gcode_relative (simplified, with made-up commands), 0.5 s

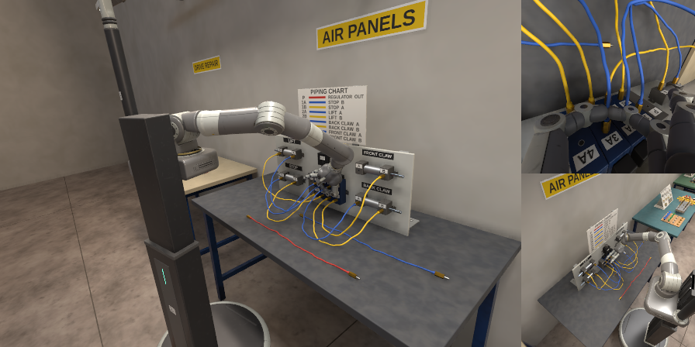R 579 -351 146, 30 50 -81, 16 81 56, 0, tips 0 -12 157, 30 106 171, 0 8 159, -30 109 169. Base. Camera -613 -994 701, 71 63 -31, 64 -77 -10

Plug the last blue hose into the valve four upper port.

G91 G1 X-13.9 Y-9.7 Z18.4 A0.1 B0.0 C-0.2 S25.7
M100 (thumb) 0.0 -11.6 2.4
M100 (index) 0.0 9.6 -8.8
M100 (middle) 0.0 15.4 4.3
M100 (ring) 0.0 6.6 -6.2
M100 (base) 0.5 0.0 0.1
